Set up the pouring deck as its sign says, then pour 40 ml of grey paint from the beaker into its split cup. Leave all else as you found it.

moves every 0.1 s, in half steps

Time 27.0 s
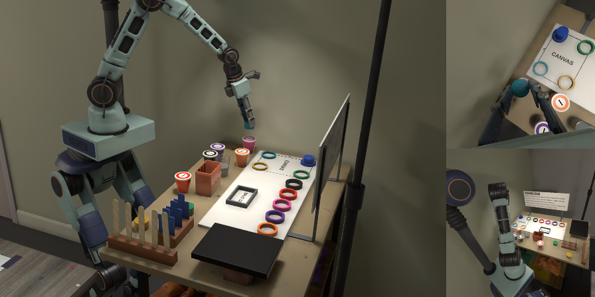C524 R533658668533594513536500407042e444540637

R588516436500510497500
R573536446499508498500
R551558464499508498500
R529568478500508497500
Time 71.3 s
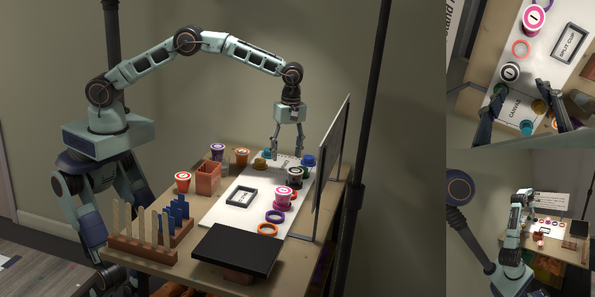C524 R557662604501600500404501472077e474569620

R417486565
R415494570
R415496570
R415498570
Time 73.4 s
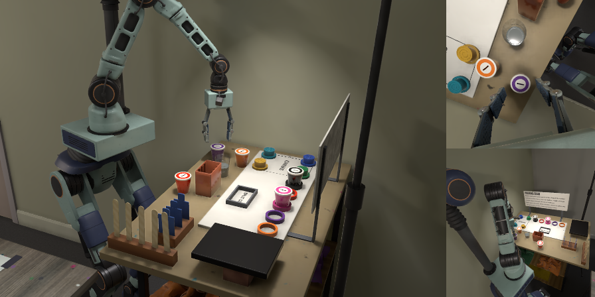C524 R500668650500600500404500472077e438537639

R501522502
R500534500
R500540500
R500534500
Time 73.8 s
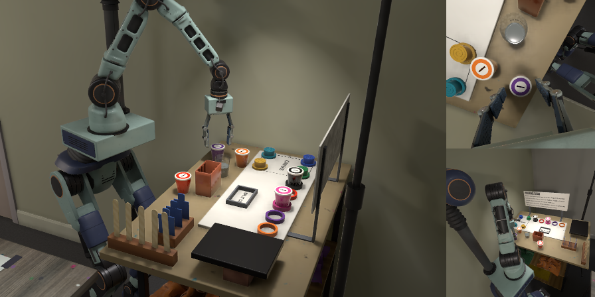C524 R501673650500600500404500472077e443540640

R500522500
hold
R500502500
hold
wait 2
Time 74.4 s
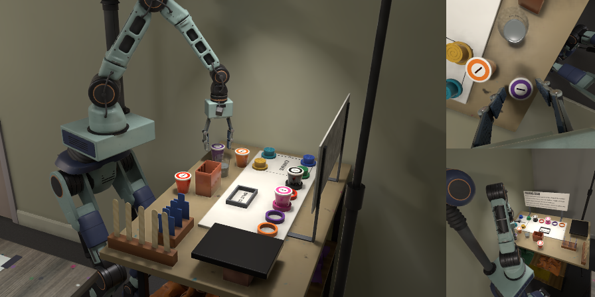C524 R501677650500600500404500472077e445541641

R500500500500500500469
hold
hold
hold
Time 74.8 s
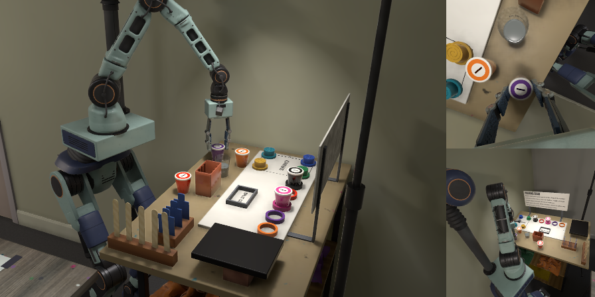C524 R501677650500600500404500472055e445541641

hold
hold
R500492500
R500480500
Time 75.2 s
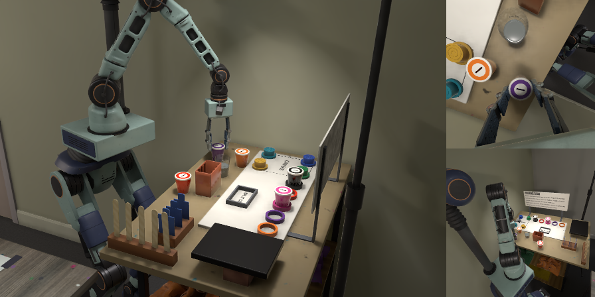C524 R501676650500600500404500472054e444541640

R500456497
R502430493
R509414477500502500500
R521416453
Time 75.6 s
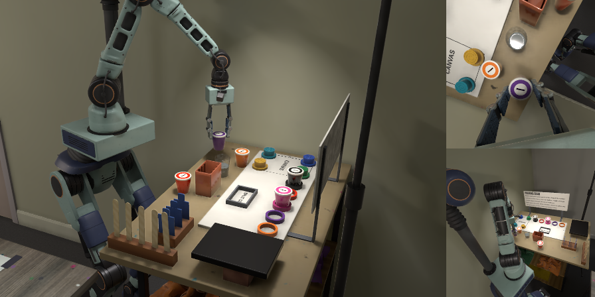C524 R502661647501600500404501472054e436536638

R530428430500504500500
R535444415
R538458405500504500500
R541468400498506501500
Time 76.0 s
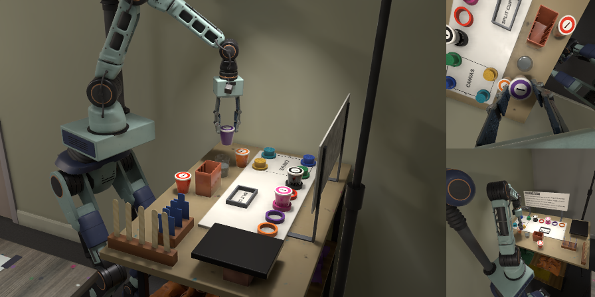C524 R509650631501600501403501475054e433535633

R542474398
R541478400500504500500
R542480398499504498500
R542482398499504498500
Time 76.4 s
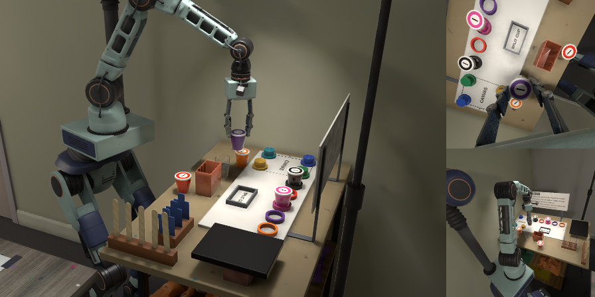C524 R519645606500600501402500478054e441539627

R542484398499504498500
R541486397499506498500
R543488396
R543492396499504498500
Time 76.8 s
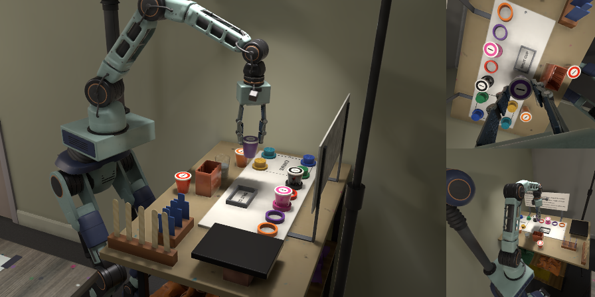C524 R528642584500600501402500481054e450545618

R543494396500504500500
R541498397500506500500
R541502397
R542508398497504497500
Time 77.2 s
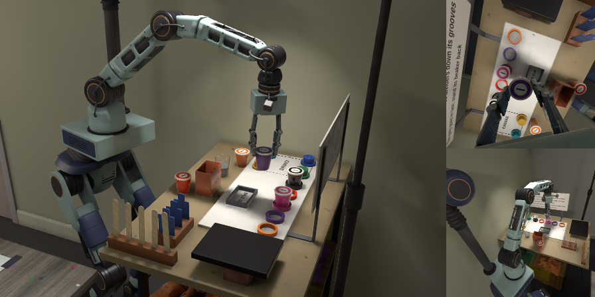C524 R537642561500600501401500485054e461558606

R542522404497506497500
R540542408499506498500
R530562427499504498500
R521580453
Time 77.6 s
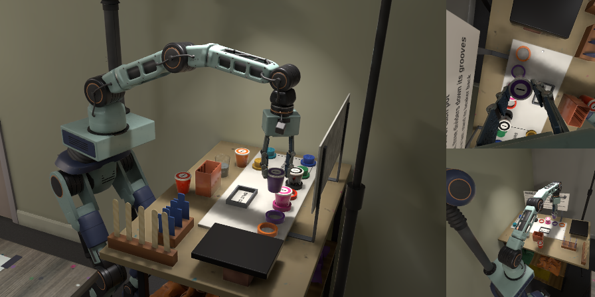C524 R544653544500600501401500488054e470580593

R513580478
R508572494
R502554499
R500532500
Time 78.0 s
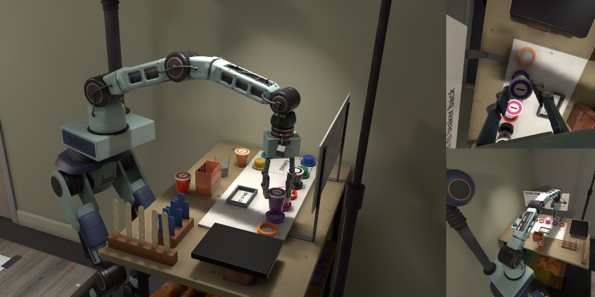C524 R545666542500600500401500488054e472586591

R500516500
R501506502
hold
hold
hold
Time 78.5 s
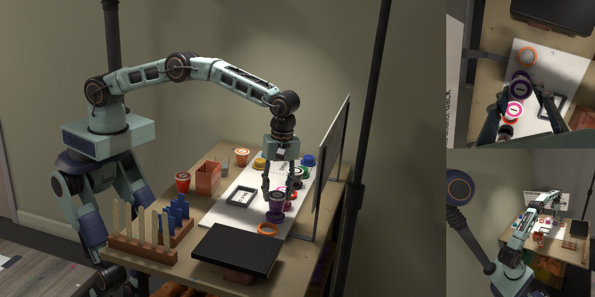C524 R545668542501600500401501488054e473587591

hold
R500502500
R500506500
R500510500
R500510500
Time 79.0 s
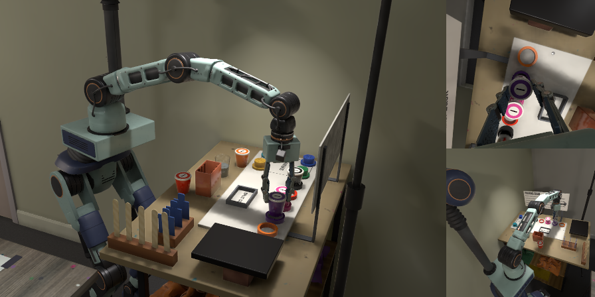C524 R545670542501600500401501488054e473587591

R500510500
R500510500
R500512500
R500510500
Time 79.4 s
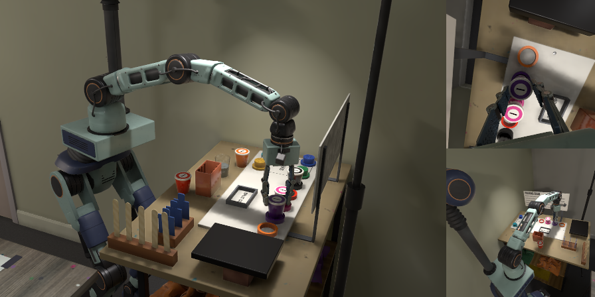C524 R545672542501600500401501488054e473588590

R500510500
R500510500
R500508500
hold
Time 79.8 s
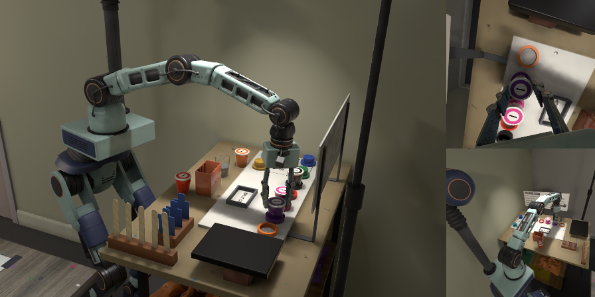C524 R545674542501600500401501488054e473589590

hold
R498500501500500500524
hold
R500500500
hold
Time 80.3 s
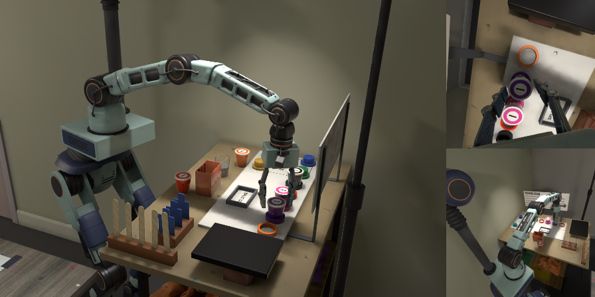C524 R545674542501600500401501488076e473588590

hold
hold
R500494500
R500480500
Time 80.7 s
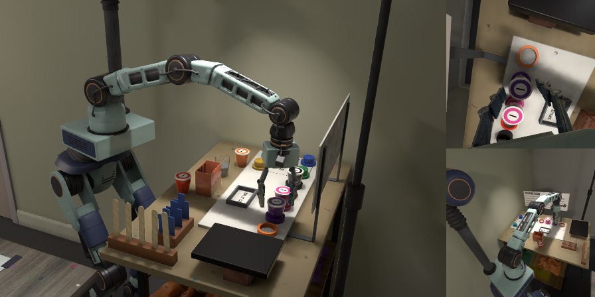C524 R545673542501600500401501488078e473588590

R494464502
R484450509500498500500
R464446523500492500500
R439448539500482500500
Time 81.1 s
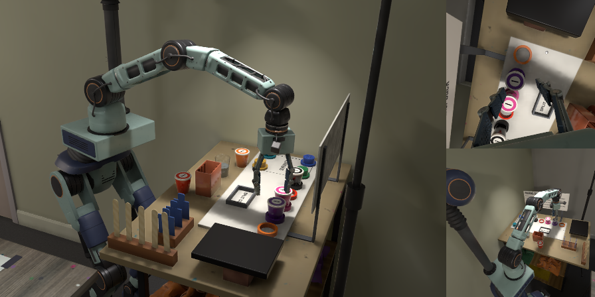C524 R540663546501600500401501484078e470578593

R419458550500474500500
R410468555500470500500
R407478558501468502500
R407482558501466504500
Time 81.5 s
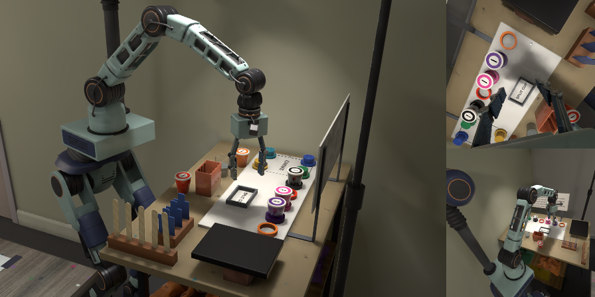C524 R521657558502600500408502462078e455554602

R403486556501464504500
R406490556501466502500
R404494557501466502500
R404498560503466503500
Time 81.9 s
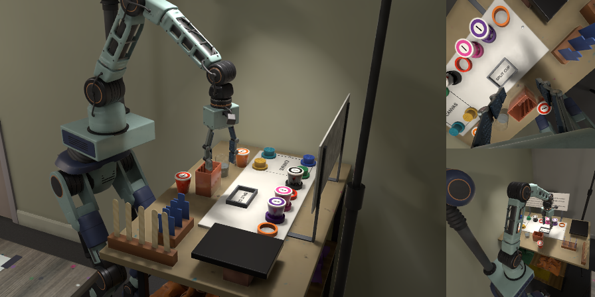C524 R500655570502600500420501439078e438541610

R404506560501466504500
R406510556500466503500
R412518554501468502500
R416528553503472503500
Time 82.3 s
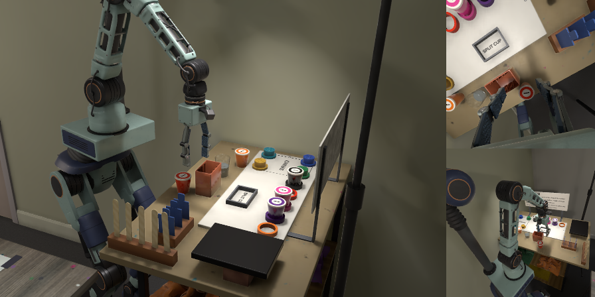C524 R480658582502600499438501422078e424533618

R431538543503478503500
R454544529501488502500
R475542516501494502500
R490532506
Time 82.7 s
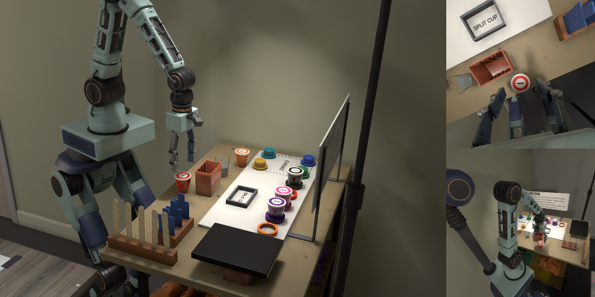C524 R472666587501600500445500417078e420532620

R498518501
R500506500
hold
R500500500
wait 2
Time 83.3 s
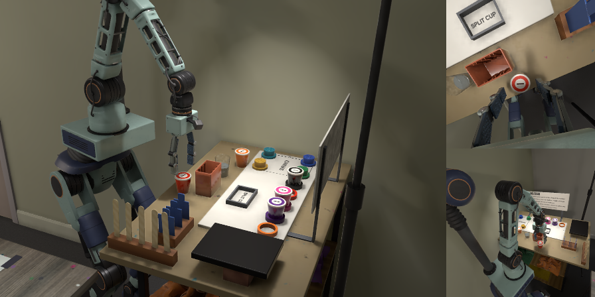C524 R471668587500600500445500417078e422533619

R500510500
R500522500
R500536500
R501540502
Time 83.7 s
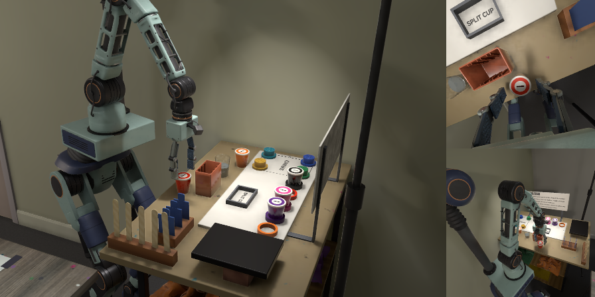C524 R471672587500600500445500417078e425534617

R500534500
R500522500
hold
hold
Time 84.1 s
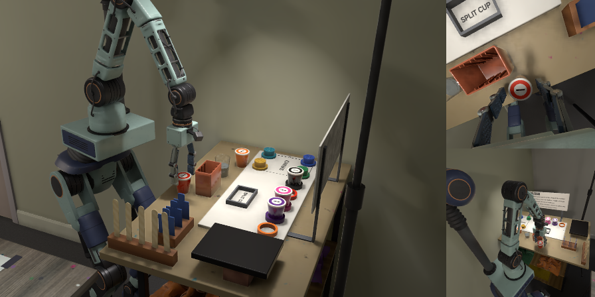C524 R472678587500600500445500417078e429536614

hold
hold
hold
R500500500500500500468
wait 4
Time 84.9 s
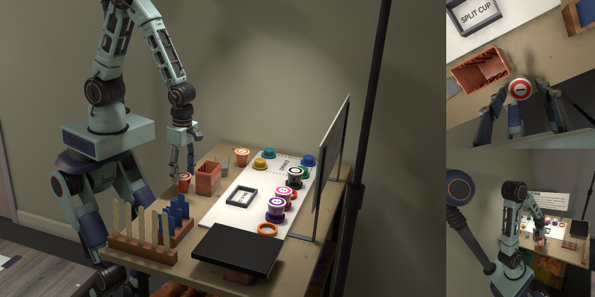C524 R472678587500600500445500417070e429536614

hold
hold
hold
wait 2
R500492500
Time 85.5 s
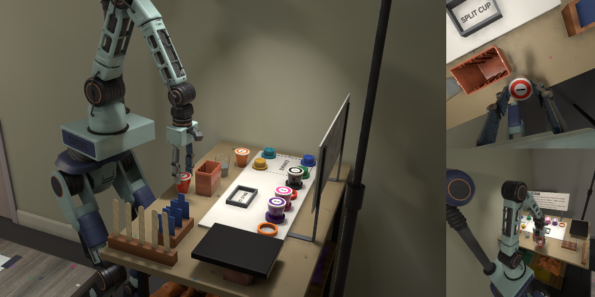C524 R472678587500600500445500417054e429536614

R500480500
R500458500500502500500
R500432500500504500500
R500412500500510500500
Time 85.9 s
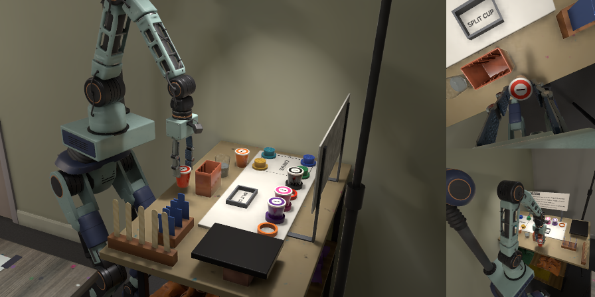C524 R471669587500600500444500417054e423533619

R503400500500516500500
R507396499500520500500
R514396498500524500500
R526398496501526502500
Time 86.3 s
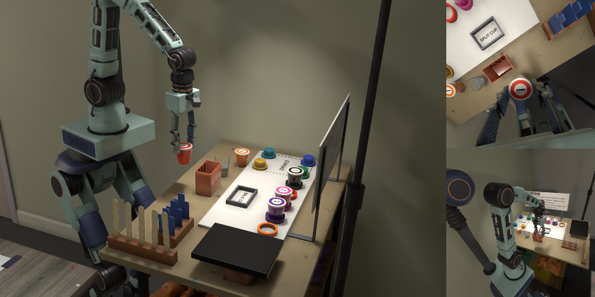C524 R473647587501600500432501426054e410529627

R542404494501526502500
R563424491500526500500
R586446490500526500500
R600472488500526500500
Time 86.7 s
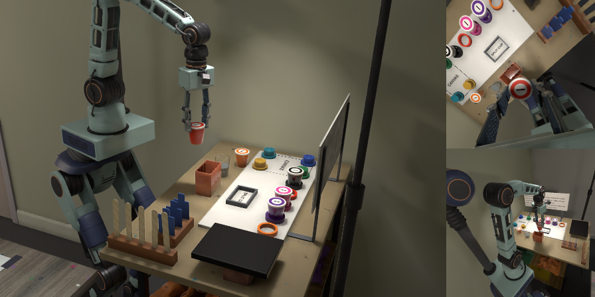C524 R486629586500600500419501441054e413530626

R605494487500526500500
R605510487499526498500
R606520486499526498500
R605526487500526497500
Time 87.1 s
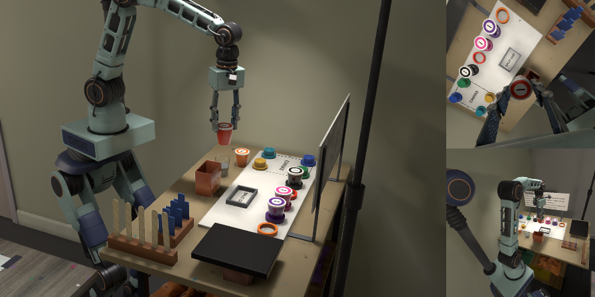C524 R508630583499600501409499458054e432536618

R603530486500526497500
R600534488497526497500
R602538487497528497500
R599542487499526498500
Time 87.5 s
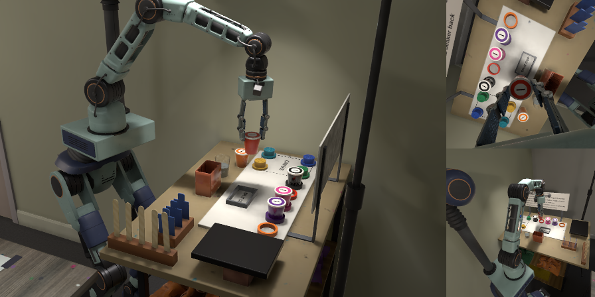C524 R530637581500600500403500477054e451548612

R599546487500526497500
R597552488500526497500
R592556488499526498500
R578566489497522497500
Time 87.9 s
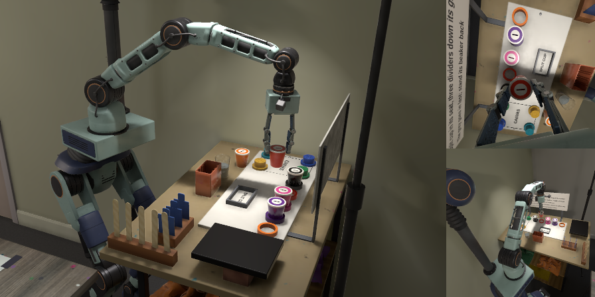C524 R551648578499600501400499497054e470568608

R559574492499518496500
R539574493500512497500
R520568496499506498500
R506550498
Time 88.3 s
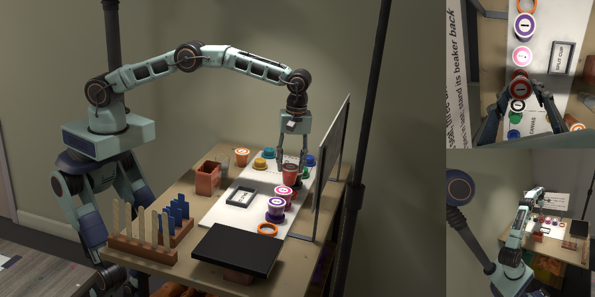C524 R560664577500600501400500506054e478582607

R500532500
R500516500
R500506500
R500500500
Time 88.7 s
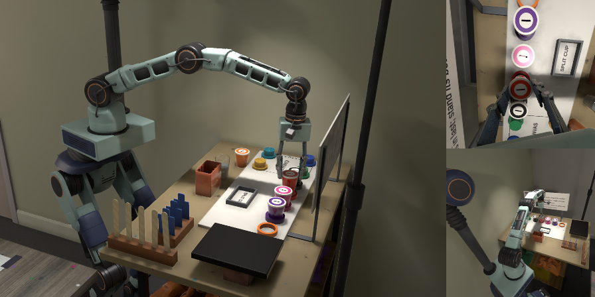C524 R560668577501600500400501506054e478583607

hold
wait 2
R500500500
R500506500
R500510500
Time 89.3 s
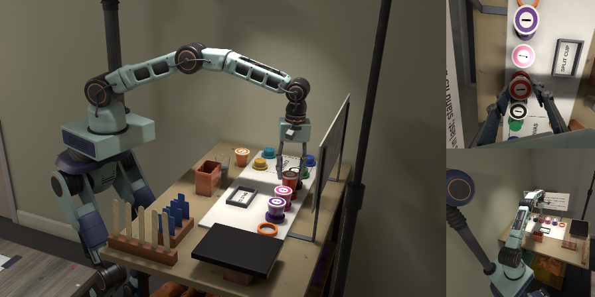C524 R560669577501600500400501506054e479583607

R500512500
R500510500
R500510500
R500510500
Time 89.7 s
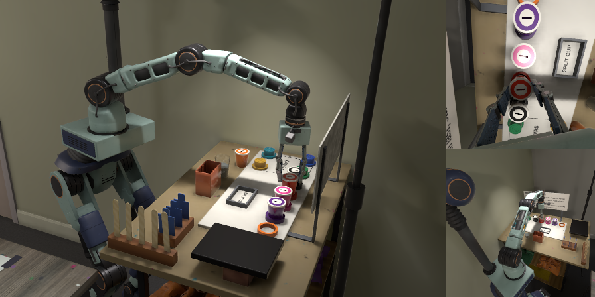C524 R560672577501600500400501506054e479584607

R500512500
R500512500
R500512500
R500508500
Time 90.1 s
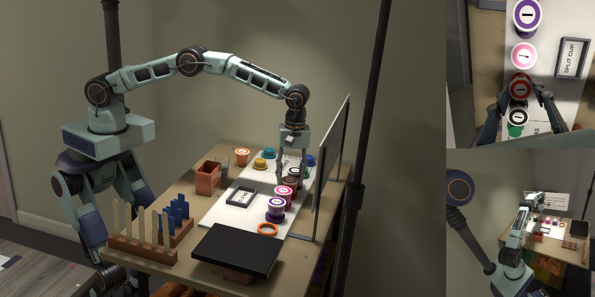C524 R560674577501600500400501506054e479585606

hold
hold
R498502501500500500524
hold
hold
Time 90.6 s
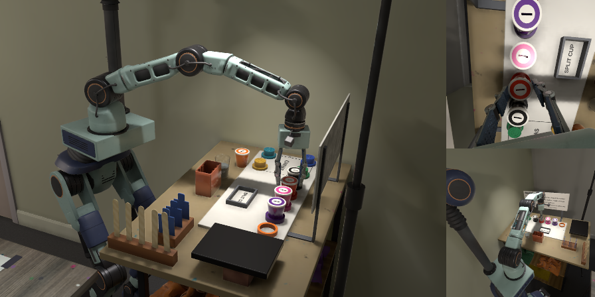C524 R560675577501600500400501506064e479585606

R502498499
hold
hold
R500494500
